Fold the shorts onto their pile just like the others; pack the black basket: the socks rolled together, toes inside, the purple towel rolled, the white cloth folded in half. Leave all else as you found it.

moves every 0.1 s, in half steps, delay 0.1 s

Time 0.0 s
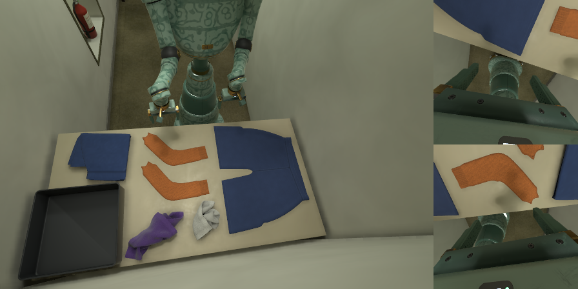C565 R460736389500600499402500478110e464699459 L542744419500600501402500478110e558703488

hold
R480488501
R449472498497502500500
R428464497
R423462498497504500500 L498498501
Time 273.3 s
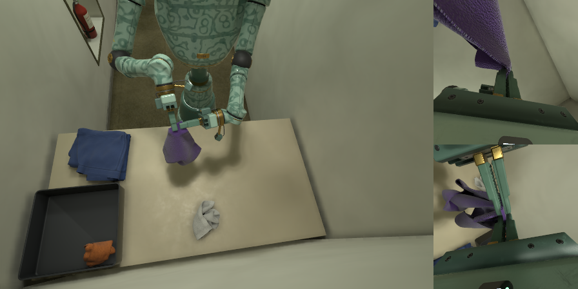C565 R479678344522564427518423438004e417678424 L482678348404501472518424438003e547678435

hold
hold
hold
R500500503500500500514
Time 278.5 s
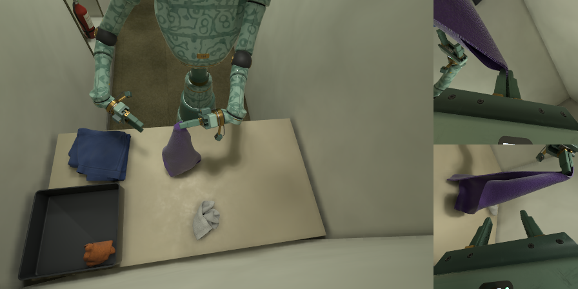C565 R438718365580526447522403486060e393683464 L482678348404501472518424438003e546678435

hold
hold
hold
hold
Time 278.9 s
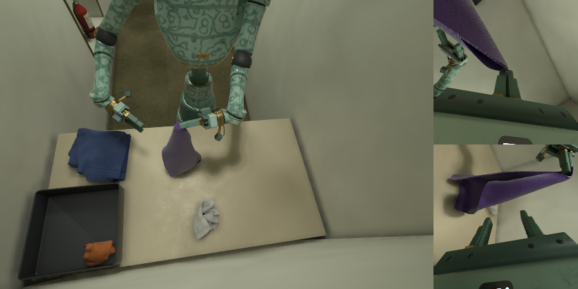C565 R438718365580526447522403486060e393683464 L482678348404501472518424438003e546678435

hold
hold
hold
hold
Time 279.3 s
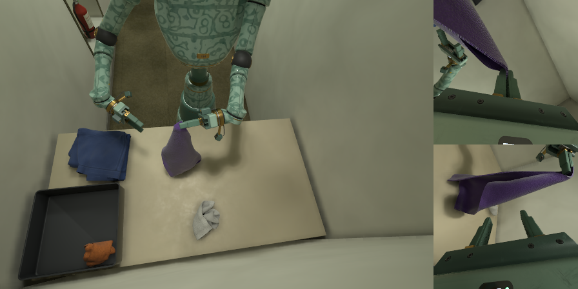C565 R438718365580526447522403486060e393683464 L482678348404501472518424438003e546678435

hold
Le516500497
L500498500e536498491
Le549496488
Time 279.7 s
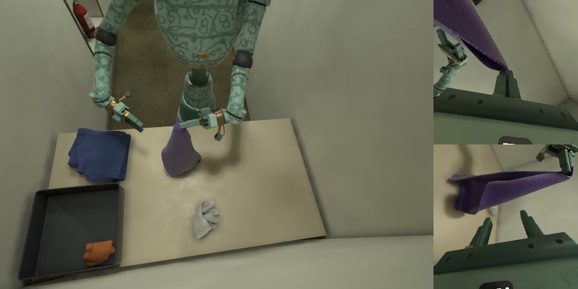C565 R438718365580526447522403486060e393683464 L482677348404501472518424438003e548678434

L501498502e553494485
Le551490484
Le548484483
Le544480482
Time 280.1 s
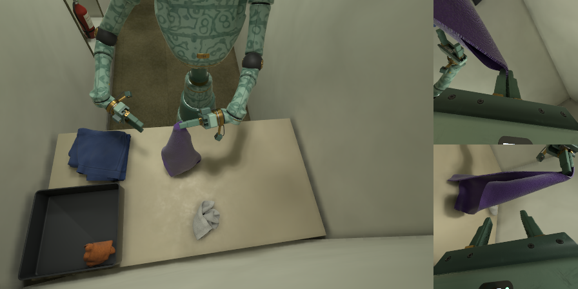C565 R438718365580526447522403486060e393683464 L482677347404501471518424438003e559677431

L500500503e540478480
Le536478481
Le533474480
L506486498500494500500
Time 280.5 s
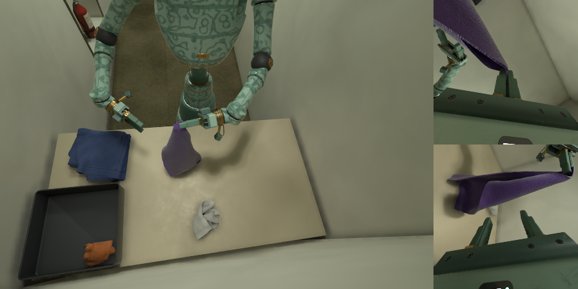C565 R438718365580526447522403486060e393683464 L482677348404501471518424438003e568672428

L513468497500482500500e545492501
L516460497500474500500
L519458498500474500500
L517460496498474501500
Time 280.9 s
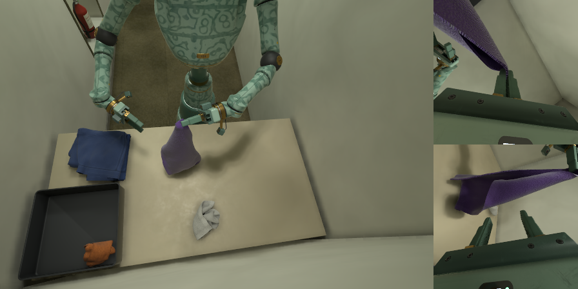C565 R438718365580526447522403486060e393683464 L485670347410501456527423442003e580668427

L517466496498474501500
L517472496498472501500
L517480496500474503500
L520486496501474502500
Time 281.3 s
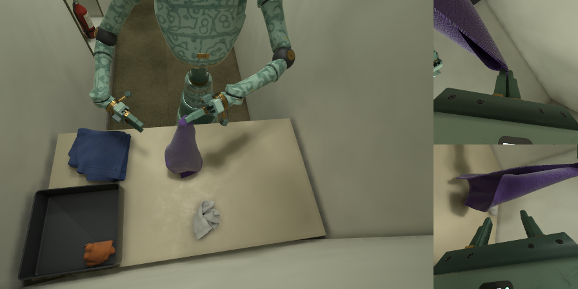C565 R438718365580526447522403486060e393683464 L488665346419500441537423448003e588661425

L522490495500472500500
L522492492500472500500
L521492493500472500500
L520492496500472500500
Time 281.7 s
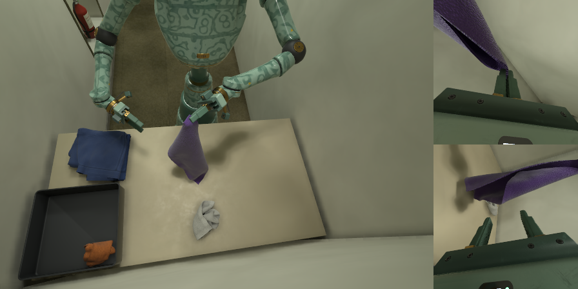C565 R438718365580526447522403486060e393683464 L494663344434500425548423458003e592647419

L519492498500472500500
L519492498500472500500
L520492496500474500500
L522494498500472500500
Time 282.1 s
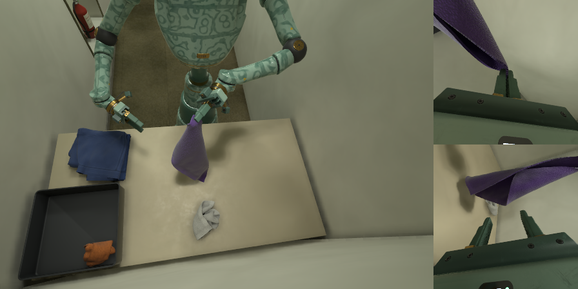C565 R438718365580526447522403486060e393683464 L497661344449501414555423467003e591645418

L522494498498472501500
L522494498498472501500
L520494499498474501500
L520496499500474500500
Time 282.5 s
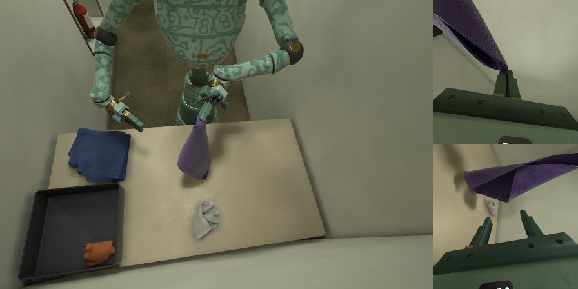C565 R438718365580526447522403486060e393683464 L502660343467500406560423479003e588646417

L520496499501472502500
L523496499500472500500
L521498501498472501500
L521498501498472501500
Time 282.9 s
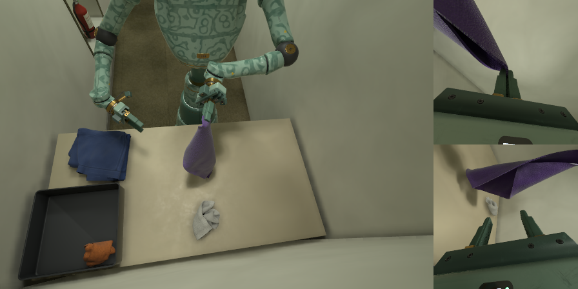C565 R438718365580526447522403486060e393683464 L507660343486501401563423491003e584648416

L521498501500472500500
L516498500500480500500
hold
hold
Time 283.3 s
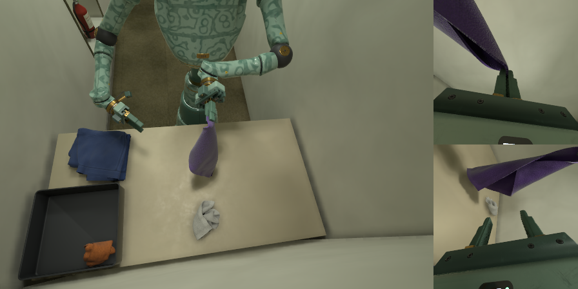C565 R438718365580526447522403486060e393683464 L510660343502501400564424501003e579650416

hold
hold
hold
hold
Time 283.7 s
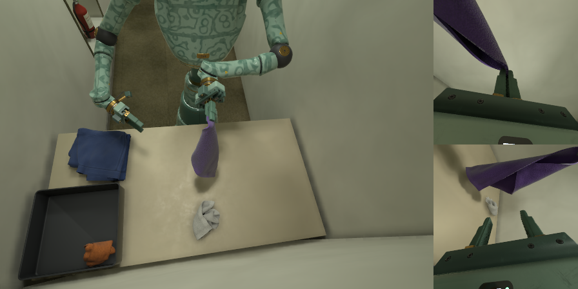C565 R438718365580526447522403486060e393683464 L510660343502501400565424501003e578650415

hold
hold
hold
hold
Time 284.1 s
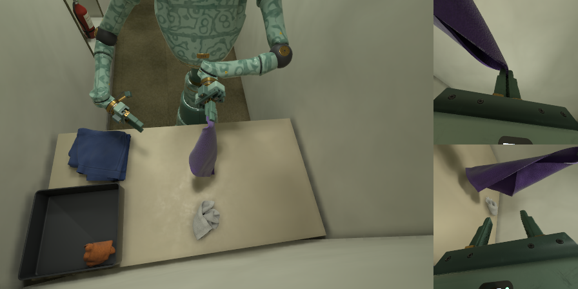C565 R438718365580526447522403486060e393683464 L510660343502501400565424501003e578650415

hold
hold
hold
hold
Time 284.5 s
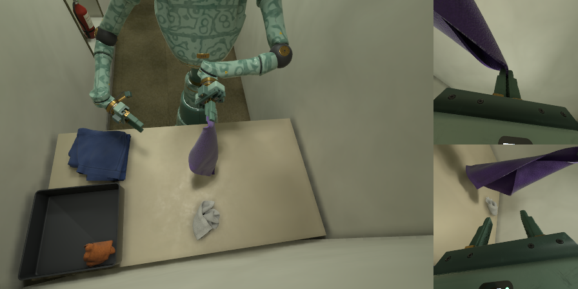C565 R438718365580526447522403486060e393683464 L510660343502500400564424501003e578650415

hold
hold
hold
hold
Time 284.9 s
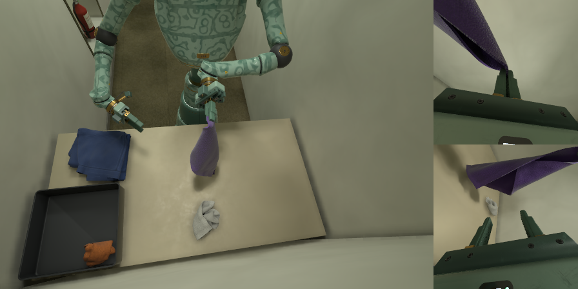C565 R438718365580526447522403486060e393683464 L510660343502501400564424501003e578650415

hold
hold
hold
hold
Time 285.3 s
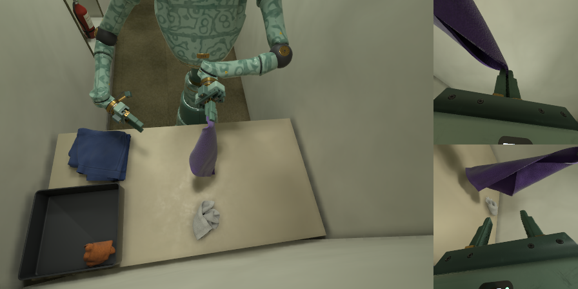C565 R438718365580526447522403486060e393683464 L510660343502501400564424501003e578650415

hold
L503500500508500509500
L504502502515500519500
L504504502518502524500
